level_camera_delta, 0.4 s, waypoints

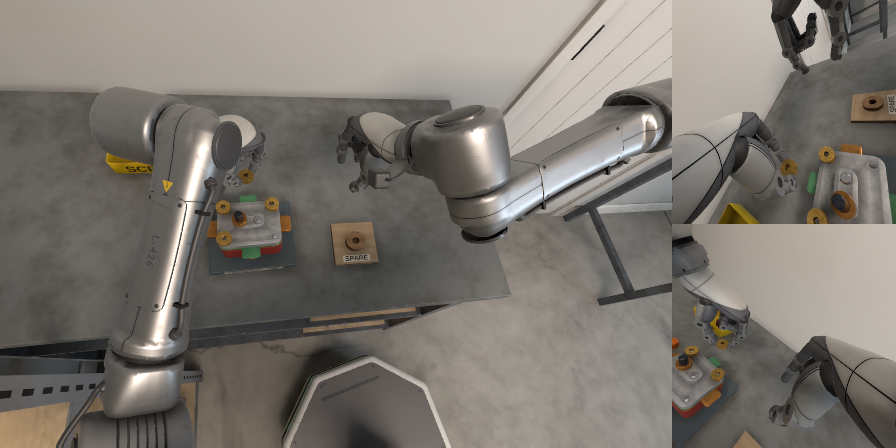R 90 458 299, -17 99 -3, -35 -3 94, 23, tips 14 24 134, 16 78 136, 7 47 80, -11 44 71. L -84 518 315, -1 100 1, -61 0 -79, 9, tips 16 -32 134, 17 -68 135, 7 -48 68, -11 -46 61. Base. Camera 1506, 14 91 40, 99 -15 0

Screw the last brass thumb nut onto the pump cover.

R499499500500500500499t500500500i500500500m500500499r500500500 L550500415499501499491t502481494i503517494m500500500r500500500 B500500500
